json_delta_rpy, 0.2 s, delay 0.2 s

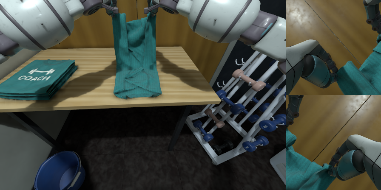R 1022 -97 316, 71 0 -71, 69 21 69, 0, tips 22 52 153, 30 73 154, 6 65 156. L 1020 118 317, 71 -1 -71, -69 21 -69, 0, tips 22 -51 152, 30 -70 155, 6 -67 153. Base. Head -3 44. Camera 260 -4 431, 72 -4 -70, -5 -100 0

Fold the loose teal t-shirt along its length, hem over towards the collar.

{"right": {"position": {"x": 6.8, "y": 0.4, "z": 0.3}}, "left": {"position": {"x": 6.7, "y": 0.3, "z": -0.3}}, "base": {"forward": -7.0, "left": -0.1, "turn_left": 0.0}}
